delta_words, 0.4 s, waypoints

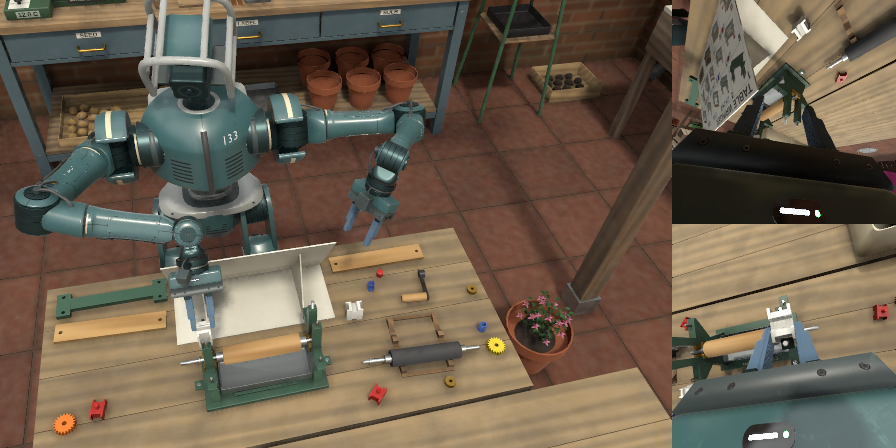R -239 1133 756, 15 81 -57, -97 1 -24, 29. L 104 1058 971, -31 91 -29, 69 1 -72, 54. Base. Camera 1372, 4 73 69, 100 -5 0

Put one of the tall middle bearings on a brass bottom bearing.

R down 30 tipaway 0 close 29 L up 1 near 1 B500500500
